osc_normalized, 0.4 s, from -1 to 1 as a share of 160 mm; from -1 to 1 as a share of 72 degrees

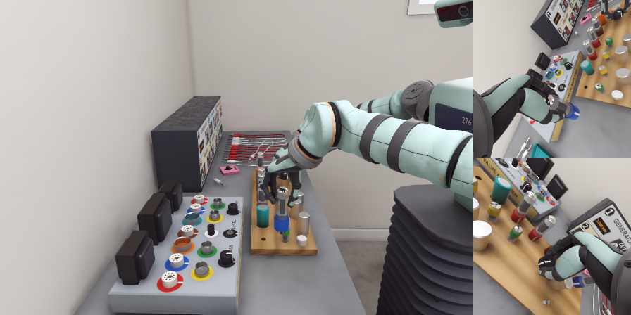R 508 -192 91, 1 0 -100, 100 5 1, 22, tips 13 20 105, 17 55 106, 4 54 105. L 553 172 193, 0 0 -100, -82 58 0, 23, tips 12 -19 105, 18 -55 106, 4 -55 105. Base. Camera 614 730 494, 5 -94 -35, -100 -4 -3

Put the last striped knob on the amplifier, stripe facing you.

[-0.041, 0.247, 0.220, -0.004, -0.001, 0.227, 0.84, 0.000, 0.000, 0.000, 0.000, 0.000, 0.000, 0.000, 0.000, 0.000, 0.000, 0.000, 0.000, 0.000, 0.000, 0.000, 0.80, 0.000, 0.000, 0.000, 0.000, 0.000, 0.000, 0.000, 0.000, 0.000, 0.000, 0.000, 0.000]
